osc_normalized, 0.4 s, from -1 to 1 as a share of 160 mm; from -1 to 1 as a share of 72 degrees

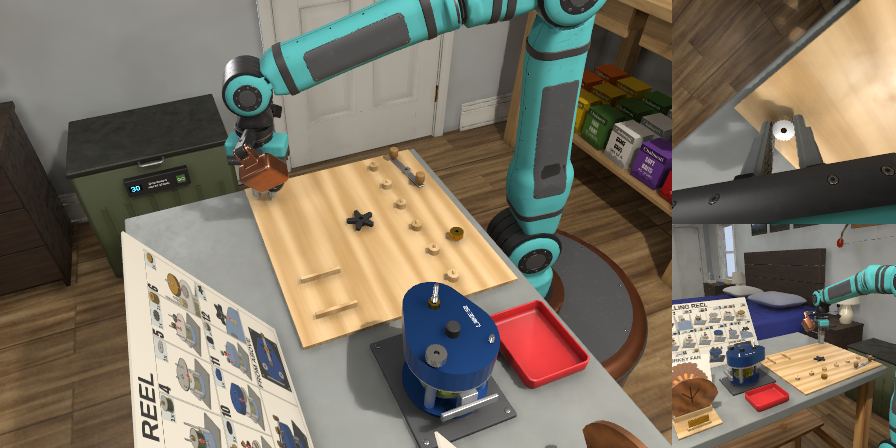R 636 -120 881, 0 0 -100, -90 43 0, 23. Camera 750 708 1510, -22 -71 -66, -94 33 -4

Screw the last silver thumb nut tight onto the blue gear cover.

[-0.003, 0.004, 0.147, 0.000, 0.000, 0.000, 0.75]
